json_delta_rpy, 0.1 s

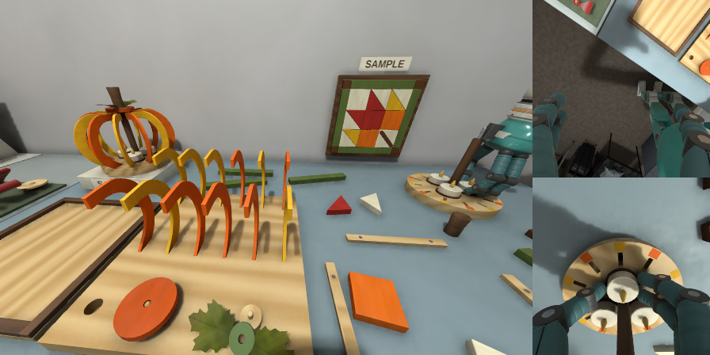R 310 -625 21, 11 12 -99, -71 70 1, 37, tips 0 -27 146, 12 27 147, -12 27 146. L 299 371 316, 0 0 -100, 0 -100 0, 126, tips 0 75 145, 12 -74 147, -12 -74 147. Base. Head -25 29. Camera 190 -39 234, 79 -37 -48, -43 -90 0

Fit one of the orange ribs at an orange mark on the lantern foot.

{"right": {"position": {"x": -0.4, "y": -0.9, "z": 3.0}, "grip": 0.40}}
